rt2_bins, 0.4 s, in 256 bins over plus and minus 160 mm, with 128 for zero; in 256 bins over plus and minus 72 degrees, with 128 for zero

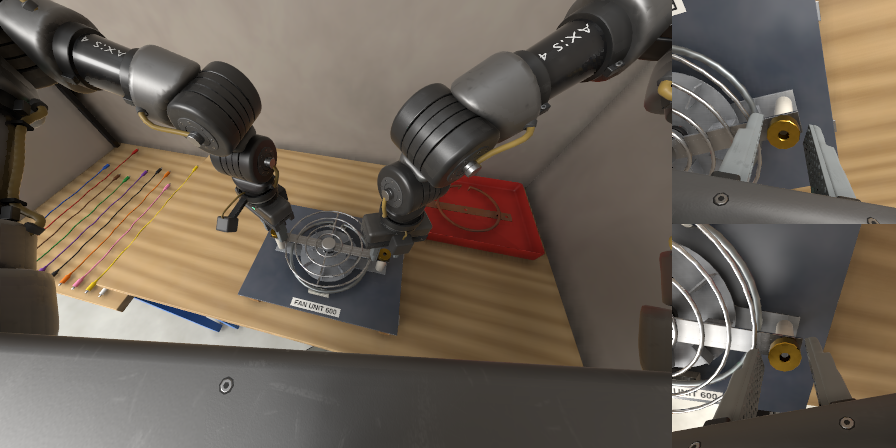R 351 -89 154, 0 0 -100, 22 -98 0, 38. L 397 156 153, 0 0 -100, 61 79 0, 37. Base. Head 3 55. Camera 122 4 583, 57 3 -82, 5 -100 0

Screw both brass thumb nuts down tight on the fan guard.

0 128 128 129 128 128 219 167 128 128 128 128 128 219 168 128 128 128 128 128
